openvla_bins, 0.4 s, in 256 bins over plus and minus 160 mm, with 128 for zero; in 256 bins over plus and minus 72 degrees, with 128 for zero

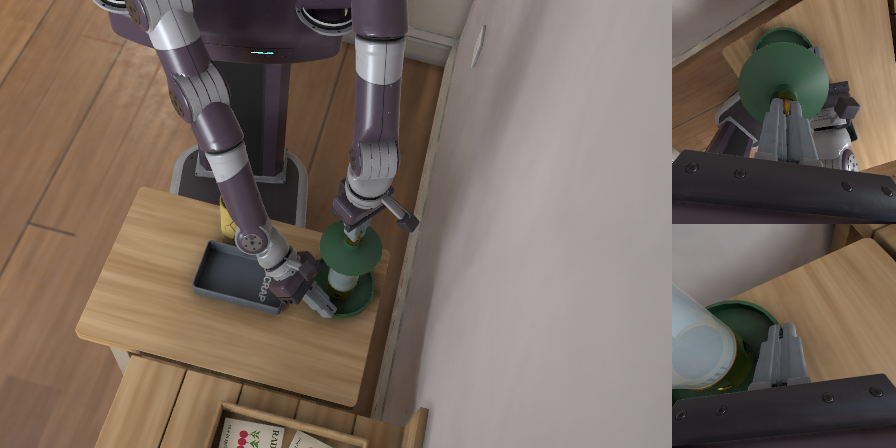R -18 169 1419, 60 68 42, -49 72 -48, 2. L 34 11 1267, -11 50 86, -77 50 -39, 5. Base. Camera 1338, 11 -49 -86

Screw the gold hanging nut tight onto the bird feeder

128 128 128 128 128 128 0 128 128 128 126 140 148 120 128 128 128
